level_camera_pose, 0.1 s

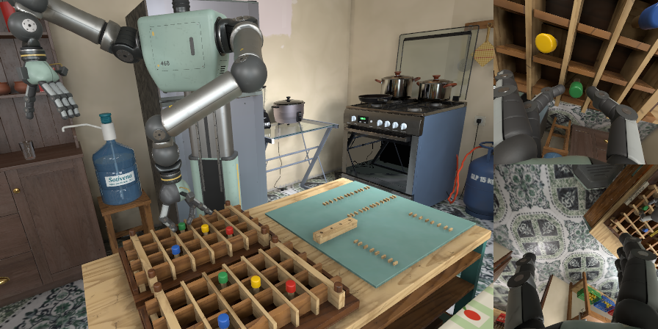R -591 101 888, 0 100 0, 97 0 -23, 126, tips 0 -75 145, 23 74 147, 0 74 147, -23 74 147. L -234 458 828, 5 100 4, -75 6 -66, 33, tips 0 26 145, 23 -94 136, 0 -25 146, -23 -94 136. Base. Camera 542, -2 32 95, 100 6 0
R352525472500600500597500477126t500500500i500500500m500500500r500500500 L442614457505600504425506434033t500500500i500500500m500500500r500500500 B500500500

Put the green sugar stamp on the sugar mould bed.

L442614457505600504425506434035t500501500i500495496m500499500r500494495
